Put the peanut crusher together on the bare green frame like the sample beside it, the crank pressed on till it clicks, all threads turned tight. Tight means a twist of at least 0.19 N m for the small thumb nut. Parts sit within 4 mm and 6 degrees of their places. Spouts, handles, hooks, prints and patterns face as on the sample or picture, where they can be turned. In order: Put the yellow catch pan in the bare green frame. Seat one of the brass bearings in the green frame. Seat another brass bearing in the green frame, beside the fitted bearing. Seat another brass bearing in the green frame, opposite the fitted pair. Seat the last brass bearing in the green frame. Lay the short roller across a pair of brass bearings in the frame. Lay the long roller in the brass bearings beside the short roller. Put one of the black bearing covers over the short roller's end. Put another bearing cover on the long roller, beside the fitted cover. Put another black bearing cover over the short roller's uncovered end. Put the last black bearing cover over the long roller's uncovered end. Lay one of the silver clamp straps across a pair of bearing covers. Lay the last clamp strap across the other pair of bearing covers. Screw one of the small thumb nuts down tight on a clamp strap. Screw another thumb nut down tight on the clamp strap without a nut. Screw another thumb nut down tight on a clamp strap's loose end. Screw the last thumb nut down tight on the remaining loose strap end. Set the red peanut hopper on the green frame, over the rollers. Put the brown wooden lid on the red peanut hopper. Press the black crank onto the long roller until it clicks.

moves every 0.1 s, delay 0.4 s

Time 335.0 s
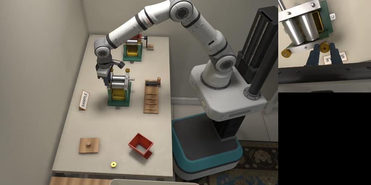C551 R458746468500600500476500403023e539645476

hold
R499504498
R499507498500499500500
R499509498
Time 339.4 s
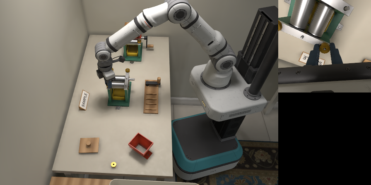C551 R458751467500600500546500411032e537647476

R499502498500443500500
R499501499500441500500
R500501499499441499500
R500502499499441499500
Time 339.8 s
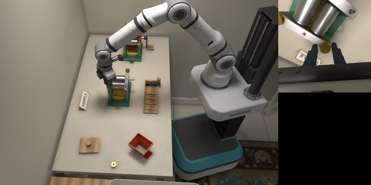C551 R458751467500600500573500432032e537647476

R499502499499441500500
R499502499500441500500
R499502498500441500500
R499502498500441500500
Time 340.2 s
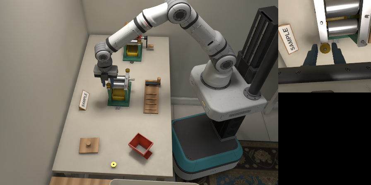C551 R458751467501600500599499513032e537647476

R500501499499441500500
R500501499499441499500
R499502499500442499500
R499503498500442500500
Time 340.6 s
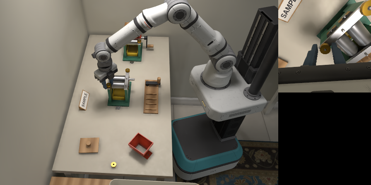C551 R458751467500600500554500584032e537647475

R500502498499441500500
R500501499499441500500
R499501499500441500500
R499502499500441500500
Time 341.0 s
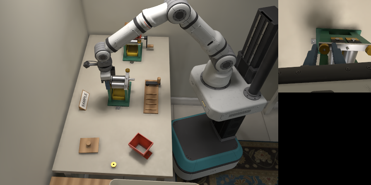C551 R458751467500600500461500592032e537647476

R499501499500441500500
R499501499500441500500
R499502498499441500500
R500502498499441499500
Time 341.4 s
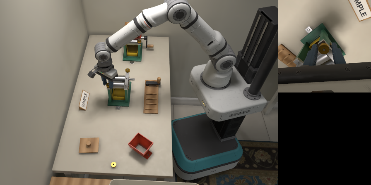C551 R458751467500600500408500539032e537647476

R500502499500441500500
R499502499500445500468
R499502499500465500500
R499502499500487500500
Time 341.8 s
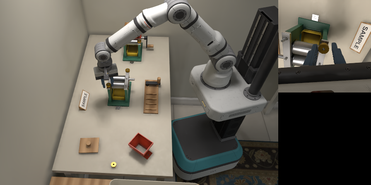C551 R458751467501600500416500445032e537647476

hold
R499501498
hold
hold
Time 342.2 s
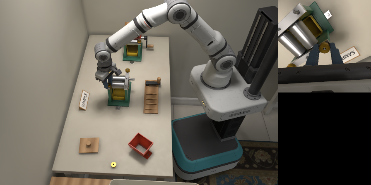C551 R458751467500600500446500416024e537647476

R499501498500524500500
R499501498500549500500
R499501498501559500500
R499501498501559500500
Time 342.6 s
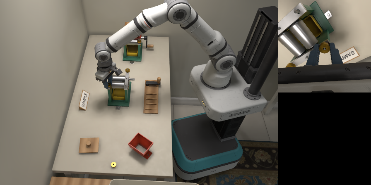C551 R458751467500600500443500418023e537647476

R498501498501560500500
R498501498501560500500
R498501498501560500500
R497501498501560500500
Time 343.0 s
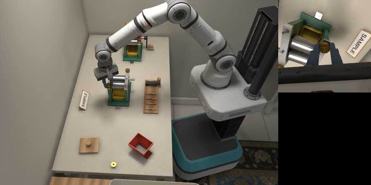C551 R458751468500600500401500487023e537647476

R497501498501560500500
R497501498501560501500
R497501498501560501500
R497501498501560501500
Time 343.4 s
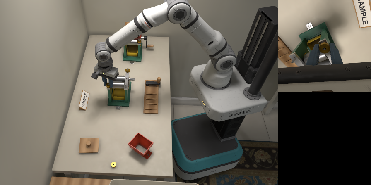C551 R458751468501600500420501560023e537647476

R497501499501560501500
R497501499502560500500
R497501499502560500500
R497501499502560501500
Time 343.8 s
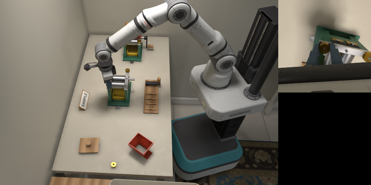C551 R459751467501600500494500600023e537647476

R497501500502560501500
R497501500501559500500
R497501500501559500500
R498501500501560500500
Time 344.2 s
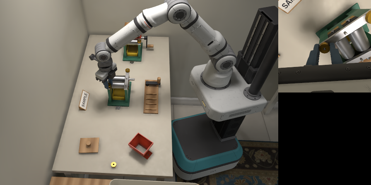C551 R458751467500600500580500560023e538647476

R498501500501560500500
R498501500502560500500
R498501500502560500500
R499501500501556500510
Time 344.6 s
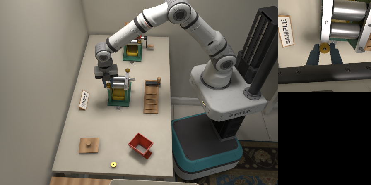C551 R458751467500600499599500489023e538647476

R499501500501536500509
R499501500501514500500
hold
R499502498500496500500
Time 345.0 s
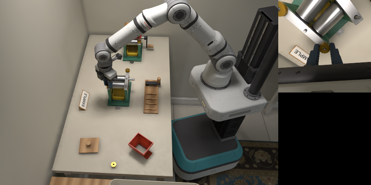C551 R458751467501600500557499418023e537647476

R499502498500476500500
R500502499500454500500
R500502499500443500500
R499501499499441500500
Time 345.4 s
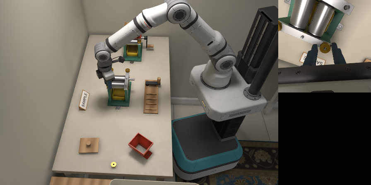C551 R458751467500600500552500415032e537647476

R499502499499441500500
R499502499499441499500
R500502498500441499500
R500502498500441500500
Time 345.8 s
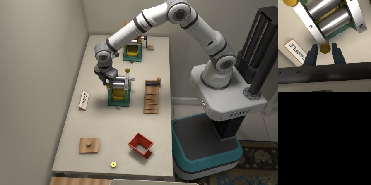C551 R458751467500600500595500470032e537647476

R499501499499441500500
R499501499499441500500
R499502499500441500500
R500502498500441500500
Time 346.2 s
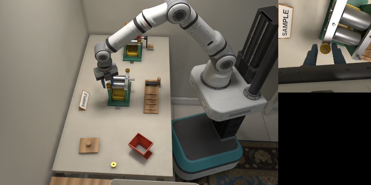C551 R458751467500600500584500554032e537647475

R500501499500441499500
R499501499500441499500
R499502499499441500500
R499502498499441500500
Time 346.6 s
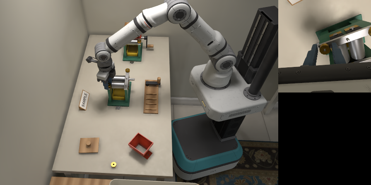C551 R458751467500600500513500599032e537647476

R500502499500441500500
R500502498500441500500
R499502498500441500500
R499501499499441499500
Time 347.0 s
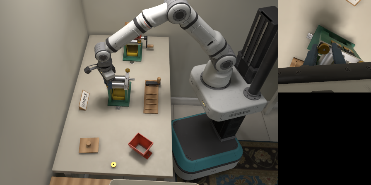C551 R458751467500600500432500574032e537647476

R499501499499441499500
R499502499500441500500
R500502499500441500500
R500501499499445500468
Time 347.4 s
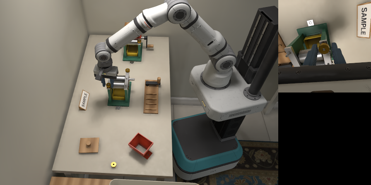C551 R458751467500600500400500495032e537647476

R499502499499466500500
R499502499500487500500
hold
hold
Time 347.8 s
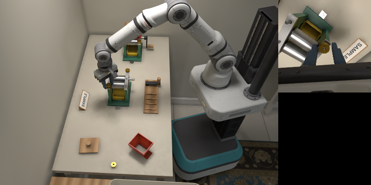C551 R458751467501600500438500422032e537647476

hold
hold
hold
R499501498501523500500
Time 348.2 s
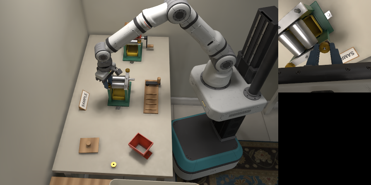C551 R458751467500600500447500415023e537647476

R499502498501545500500
R499502498501554500500
R499501498501555500500
R499501497501555500500
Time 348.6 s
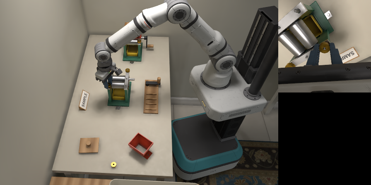C551 R458751468500600500437500422023e537647476

R498502497501555500500
R498502497501555500500
R498502497501556500500
R497502498501556500500
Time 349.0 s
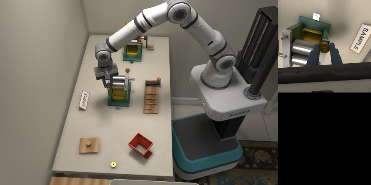C551 R458751468500600500400500490023e537647476

R497502498500555500500
R497502498501555501500
R497502499501555501500
R497502499501555501500
